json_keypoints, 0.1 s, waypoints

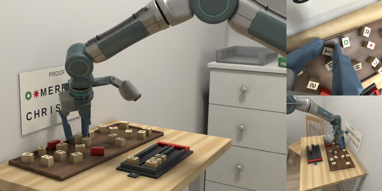R 757 130 32, 21 -33 -92, -68 -72 11, 29. Camera 57 1133 394, 44 -88 -20, -89 -45 1
{"arm": {"points": [732.2, 169.3, 142.4, 773.6, 147.2, 29.3, 740.5, 112.0, 34.5]}}

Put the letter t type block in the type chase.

{"arm": {"points": [731.8, 168.9, 142.0, 768.4, 142.7, 29.4, 744.2, 117.3, 33.0]}}
